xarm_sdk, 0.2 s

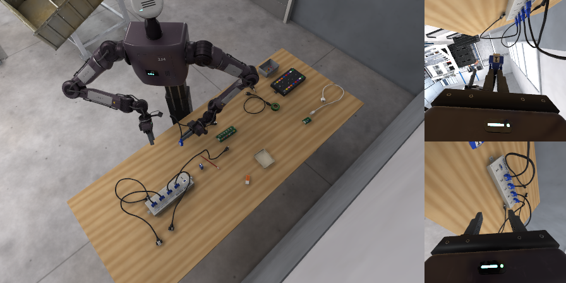R 359 -68 252, 57 19 -80, 77 22 60, 58. L 307 101 207, 69 -72 -8, 69 62 37, 8. Base. Camera 1025 340 1505, -47 -4 -88, -6 100 -2
right.set_servo_cartesian([359.1, -67.7, 251.7, 143.2, -1.3, 107.1])
right.set_gripper_position(448)
left.set_servo_cartesian([307.4, 100.7, 206.8, 102.6, 68.0, 55.7])
left.set_gripper_position(59)
base.move(0.0, 0.0, 0.0)

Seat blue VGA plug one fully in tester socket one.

right.set_servo_cartesian([348.4, -44.9, 238.1, 144.0, 0.8, 113.0])
left.set_servo_cartesian([332.5, 51.7, 198.0, 95.4, 61.1, 39.9])
left.set_gripper_position(0)
base.move(0.0, -0.1, 0.0)
